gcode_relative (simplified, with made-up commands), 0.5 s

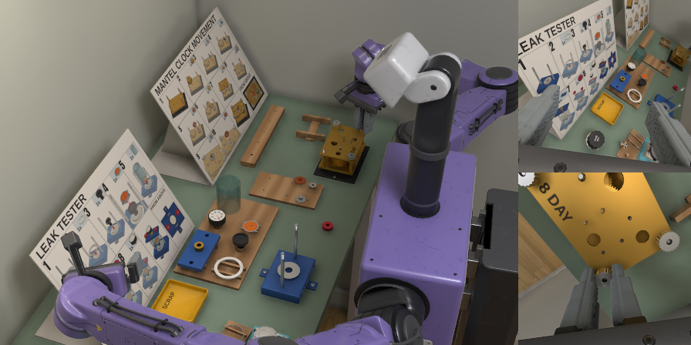R 222 -640 84, 0 0 -100, 87 -49 0, 18. L 562 193 343, 19 -85 -50, -94 -31 16, 94. Base. Camera 51 1129 1461, 19 -73 -66, -97 -24 0

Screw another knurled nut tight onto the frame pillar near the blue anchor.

T1 G91 G1 X-0.3 Y0.0 Z-0.2 A0.4 B0.3 C-59.0 S0.1
